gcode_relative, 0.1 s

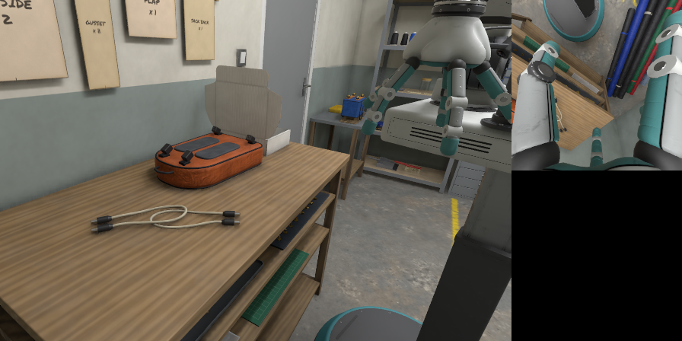R 18 416 349, 0 0 -100, 0 100 0, 158, tips 0 -90 147, 113 -37 129, 53 73 147, -53 73 147, -113 -37 129. Base. Camera -116 910 452, 65 -65 -39, -69 -72 5

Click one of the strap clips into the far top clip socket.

G91 G1 X0.0 Y0.2 Z-13.2
